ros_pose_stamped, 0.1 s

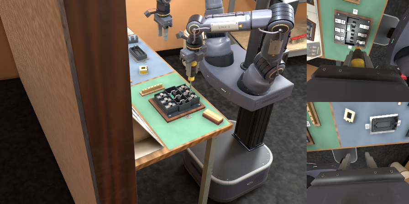R 339 -290 1028, 0 0 -100, 0 -100 0, 45. L 415 98 1062, 0 0 -100, -99 -13 0, 29. Base. Camera 1146 1092 1915, -36 -67 -64, -88 48 0
right_pose: {position: {x: 0.3393, y: -0.2900, z: 1.0278}, orientation: {x: -1.000, y: -0.002, z: 0.000, w: 0.001}}
right_gripper: {position: 0.0454}
left_pose: {position: {x: 0.4154, y: 0.0981, z: 1.0622}, orientation: {x: -0.750, y: 0.661, z: 0.001, w: 0.002}}
left_gripper: {position: 0.0289}
base: {forward: 0.0000, left: 0.0000, turn_left: 0.000}

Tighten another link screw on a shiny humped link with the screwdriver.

right_pose: {position: {x: 0.3394, y: -0.2901, z: 1.0278}, orientation: {x: -1.000, y: -0.002, z: 0.001, w: 0.001}}
left_pose: {position: {x: 0.4158, y: 0.0970, z: 1.0595}, orientation: {x: -0.575, y: 0.818, z: 0.001, w: 0.002}}
left_gripper: {position: 0.0003}
